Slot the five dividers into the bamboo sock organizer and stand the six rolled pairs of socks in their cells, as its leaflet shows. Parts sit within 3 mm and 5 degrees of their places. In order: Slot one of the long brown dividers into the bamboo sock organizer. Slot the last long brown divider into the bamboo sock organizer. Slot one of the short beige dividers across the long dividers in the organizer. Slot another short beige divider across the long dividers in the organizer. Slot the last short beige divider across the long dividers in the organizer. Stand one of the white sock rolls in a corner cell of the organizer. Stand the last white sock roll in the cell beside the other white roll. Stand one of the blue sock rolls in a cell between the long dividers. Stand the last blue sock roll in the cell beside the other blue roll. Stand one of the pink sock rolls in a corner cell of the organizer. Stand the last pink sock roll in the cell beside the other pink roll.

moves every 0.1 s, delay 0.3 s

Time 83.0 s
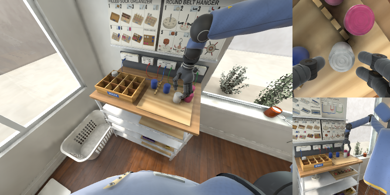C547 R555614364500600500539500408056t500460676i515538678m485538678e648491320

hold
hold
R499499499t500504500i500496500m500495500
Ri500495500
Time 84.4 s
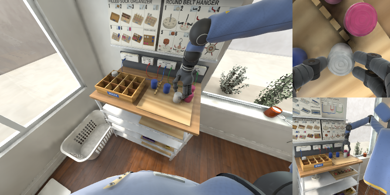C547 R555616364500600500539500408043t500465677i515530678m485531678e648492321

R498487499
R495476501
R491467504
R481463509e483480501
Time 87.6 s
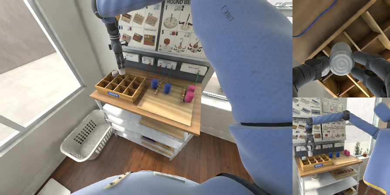C547 R450598424501600497539497408039t500468677i515529678m485529678e532489353

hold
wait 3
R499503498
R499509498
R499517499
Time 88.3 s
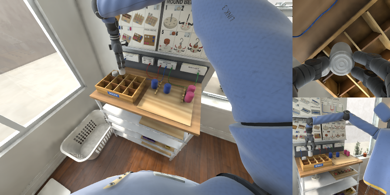C547 R450598424501600498539498408038t500468677i515529678m485529678e533489353

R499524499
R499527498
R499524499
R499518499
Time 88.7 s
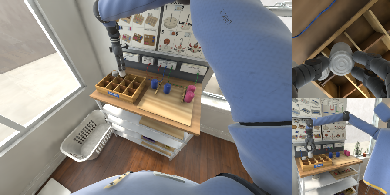C547 R450604424501600498539498408038t500468677i515529678m485529678e533492354

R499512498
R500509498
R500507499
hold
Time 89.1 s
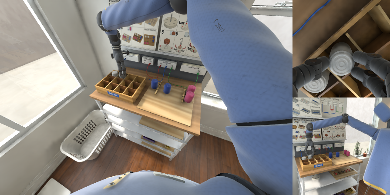C547 R450614424501600498540497408038t500468677i515529678m485529678e533498357

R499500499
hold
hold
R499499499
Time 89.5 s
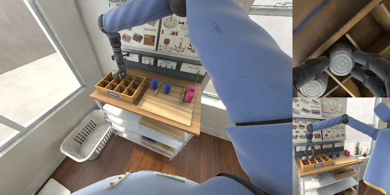C547 R450616424501600498539498408038t500468677i515529678m485529678e534500358

Rt500501500i500499500m500499500
Rt500499500i500501500m500501500
Rt500498500i500502500m500502500
Rt500497500i500504500m500504500
R500498499t500496500
hold
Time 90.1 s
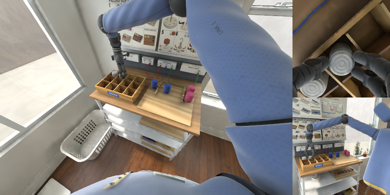C547 R450616424501600498539498408040t500467677i515530678m485530678e534500358

Rt500499500m500502500
R499496498t500497500i500505500m500505500
R500491498t500497500m500505500
R505485497500501500500t500497500
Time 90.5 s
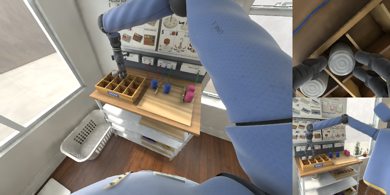C547 R450616424501600498539498408047t500463677i515533678m485533678e534500358

R514480494500503500500
R525480491500506500500
R538484487500508501500
R546491484500510500500e552491500
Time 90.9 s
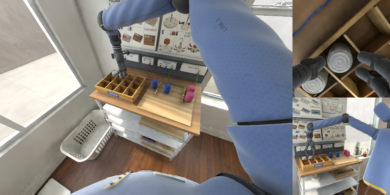C547 R451612423501600498538498408055t500460677i515538678m485538678e535498357

R549496483500511500500e552493499
R548498483500511500500
R548499483500511500500
R547499483499511499500
